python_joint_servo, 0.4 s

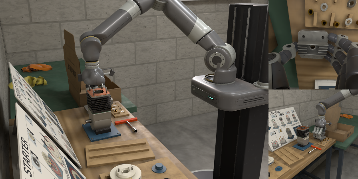R joints 51 43 49 96 -56 68 -99, 612 -161 874, 1 0 -100, 0 100 0, 69, tips 0 -48 176, 30 44 178, 0 44 178, -30 44 178. Torso joints 679. Base. Camera 898 1036 1364, -35 -88 -33, -92 38 -2
arm.servo_j([0.891, 0.748, 0.849, 1.678, -0.969, 1.187, -1.720])
arm.gripper.move(0.069)
arm.move_thumb(0.000, -0.048, 0.176)
arm.move_index(0.030, 0.044, 0.178)
arm.move_middle(0.000, 0.044, 0.178)
arm.move_ring(-0.030, 0.044, 0.178)
torso.move(0.679)
base.move(0.000, 0.000, 0.000)

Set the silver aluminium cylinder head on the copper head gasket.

arm.servo_j([0.894, 0.727, 0.857, 1.670, -0.958, 1.214, -1.740])
arm.gripper.move(0.054)
arm.move_thumb(0.000, -0.029, 0.173)
arm.move_index(0.030, 0.033, 0.177)
arm.move_middle(0.000, 0.034, 0.177)
arm.move_ring(-0.030, 0.033, 0.177)
